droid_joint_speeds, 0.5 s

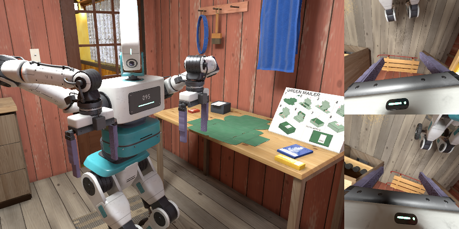R joints 13 125 -3 118 126 -85 21, 313 -400 979, 0 0 -100, 0 100 0, 128. L joints 117 2 -92 72 116 -96 72, 438 -47 999, 0 0 -100, 0 100 0, 128. Torso joints 252. Base. Camera 954 -826 1357, -60 75 -29, 78 62 -1

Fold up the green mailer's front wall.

[-0.01, 0.00, 0.01, 0.00, 0.00, 0.00, 0.00, 0.00, 0.00, 0.00, 0.00, 0.00, 0.00, 0.00, 0.00, 0.00, 0.000, 0.000, 0.000, 0.480]
